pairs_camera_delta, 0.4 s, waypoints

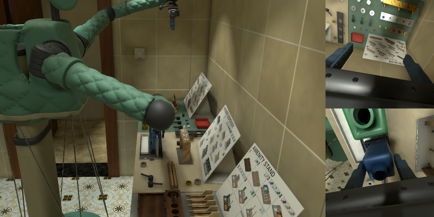R -34 155 1634, -1 94 35, 100 -1 5, 60. L 68 -570 1998, -1 94 35, -4 -35 94, 110. Base. Camera 835, 1 -94 -35

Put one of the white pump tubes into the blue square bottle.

R: position x=+8 y=-53 z=-24 rotation rx=-0.1 ry=+0.1 rz=-0.4 grip=-3 | L: position x=+0 y=+0 z=+0 rotation rx=-0.1 ry=+0.0 rz=+0.0 | base forward=+0 left=+0 turn_left=+0.0
